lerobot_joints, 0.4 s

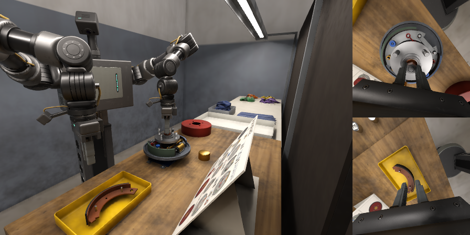R joints 113 26 -117 97 -71 19 72, 550 -225 172, 0 0 -100, -100 5 0, 22. L joints 119 17 -126 116 -55 14 -130, 469 155 144, 0 0 -100, -71 70 0, 23. Torso joints 752. Base. Camera 1039 -355 425, -68 68 -27, 70 71 2
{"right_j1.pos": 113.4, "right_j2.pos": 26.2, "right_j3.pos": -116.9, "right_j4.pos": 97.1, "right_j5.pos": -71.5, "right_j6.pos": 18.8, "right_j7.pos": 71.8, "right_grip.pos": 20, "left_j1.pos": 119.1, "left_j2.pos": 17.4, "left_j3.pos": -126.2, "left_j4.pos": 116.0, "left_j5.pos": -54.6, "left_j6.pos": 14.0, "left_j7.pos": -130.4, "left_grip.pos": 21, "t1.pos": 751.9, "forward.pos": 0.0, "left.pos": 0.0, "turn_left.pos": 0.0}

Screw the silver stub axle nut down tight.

{"right_j1.pos": 113.4, "right_j2.pos": 26.2, "right_j3.pos": -116.9, "right_j4.pos": 97.0, "right_j5.pos": -71.5, "right_j6.pos": 18.8, "right_j7.pos": 71.8, "right_grip.pos": 20, "left_j1.pos": 119.1, "left_j2.pos": 17.4, "left_j3.pos": -126.1, "left_j4.pos": 116.1, "left_j5.pos": -54.6, "left_j6.pos": 13.9, "left_j7.pos": -130.1, "left_grip.pos": 33, "t1.pos": 751.9, "forward.pos": -0.1, "left.pos": 0.0, "turn_left.pos": 0.0}
